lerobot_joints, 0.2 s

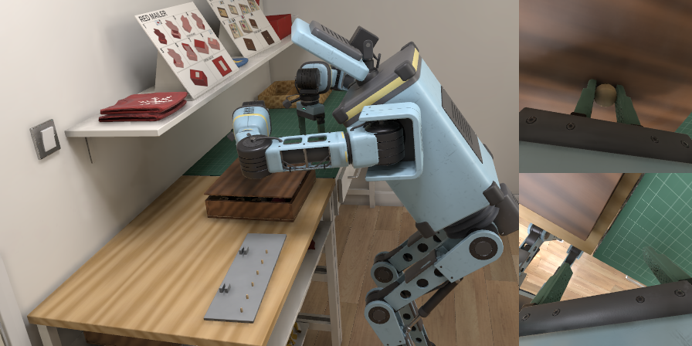R joints 124 48 -74 134 102 -101 42, 367 -183 159, 1 1 -100, 71 -71 0, 110. L joints 120 15 -81 93 -93 98 -103, 503 16 104, 0 -1 -100, 0 -100 1, 29. Torso joints 313. Base. Camera -38 1553 749, 31 -87 -37, -95 -29 -11
{"right_j1.pos": 124.1, "right_j2.pos": 48.3, "right_j3.pos": -73.5, "right_j4.pos": 134.4, "right_j5.pos": 101.9, "right_j6.pos": -101.4, "right_j7.pos": 42.5, "right_grip.pos": 100, "left_j1.pos": 119.6, "left_j2.pos": 14.8, "left_j3.pos": -81.0, "left_j4.pos": 93.0, "left_j5.pos": -93.1, "left_j6.pos": 97.9, "left_j7.pos": -102.5, "left_grip.pos": 26, "t1.pos": 312.6, "forward.pos": 0.0, "left.pos": 0.0, "turn_left.pos": 0.0}

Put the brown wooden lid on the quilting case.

{"right_j1.pos": 124.1, "right_j2.pos": 48.4, "right_j3.pos": -73.5, "right_j4.pos": 134.5, "right_j5.pos": 101.9, "right_j6.pos": -101.4, "right_j7.pos": 42.5, "right_grip.pos": 100, "left_j1.pos": 119.3, "left_j2.pos": 14.6, "left_j3.pos": -81.1, "left_j4.pos": 92.9, "left_j5.pos": -93.4, "left_j6.pos": 97.4, "left_j7.pos": -103.0, "left_grip.pos": 0, "t1.pos": 312.7, "forward.pos": 0.0, "left.pos": 0.0, "turn_left.pos": 0.0}
